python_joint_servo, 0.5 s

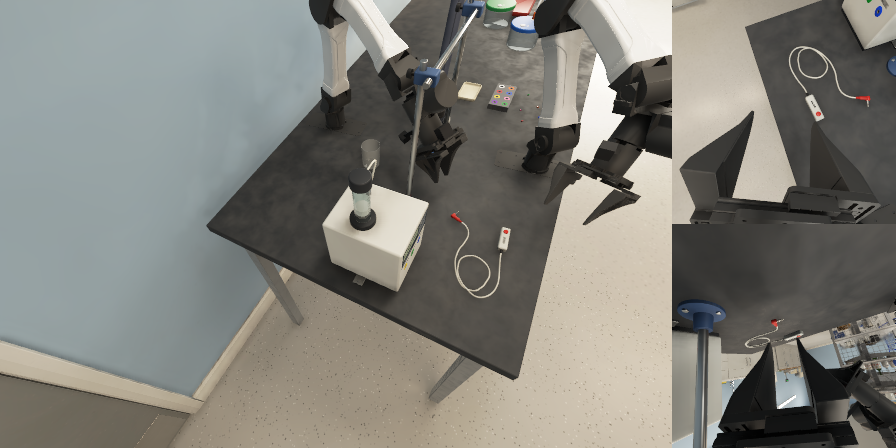R joints 62 7 116 13 89 2, 253 81 878, 30 63 -72, -88 47 4, 32. L joints -37 -32 141 47 58 114, 318 338 935, 60 -21 -77, -53 -83 -18, 75. Camera 838 143 1479, -49 -32 -81, -42 90 -11
right.servo_j([1.090, 0.116, 2.031, 0.225, 1.548, 0.030])
right.gripper.move(0.032)
left.servo_j([-0.640, -0.558, 2.454, 0.817, 1.017, 1.993])
left.gripper.move(0.075)

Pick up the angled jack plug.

right.servo_j([1.063, 0.592, 1.405, 0.554, 1.562, -0.032])
